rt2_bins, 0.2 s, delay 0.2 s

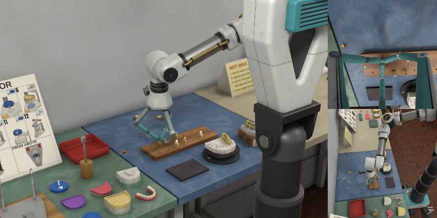R 547 -13 10, 1 0 -100, -53 -85 0, 4, tips 0 -9 167, 7 4 167, -6 3 166. Base. Camera -753 878 869, 74 -52 -42, -58 -82 -1

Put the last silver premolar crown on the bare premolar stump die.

0 128 129 128 128 128 128 255 128 128 128 128 128 128 128 128 128 128 128 128
